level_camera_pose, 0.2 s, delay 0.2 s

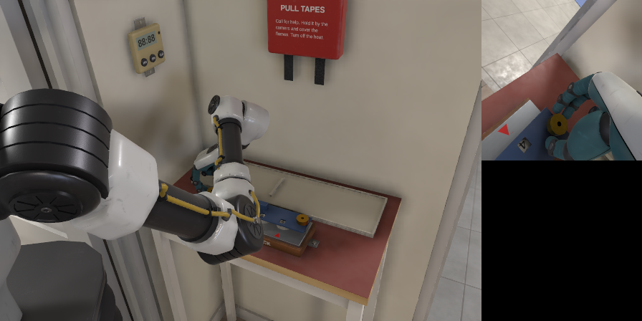R -110 594 784, 0 100 0, -98 0 19, 31, tips 15 24 124, 24 69 125, 6 69 125, -10 40 66, -22 39 60. Base. Camera 1525, -4 54 84, 100 6 0
R473649446500600500402500519031t500500500i500500500m500500500r500500500l500500500 B500500500

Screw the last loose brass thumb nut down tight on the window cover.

R473649446500600500429500571005t501512498i499493499m500494499r500500499l500500498
